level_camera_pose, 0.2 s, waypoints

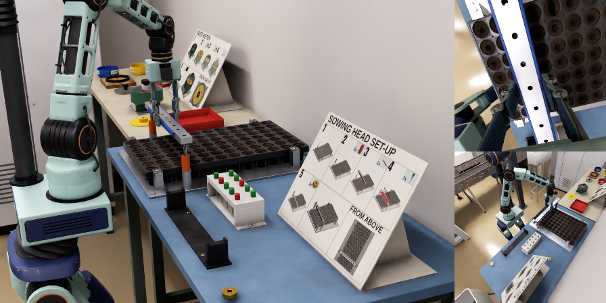R -209 610 2031, 0 100 -1, 94 0 35, 43. Base. Camera 1656, -1 34 94, 100 4 0
R448652758500600499594500535043 B500500500

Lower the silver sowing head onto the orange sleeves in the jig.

R448654758501600499594500535033
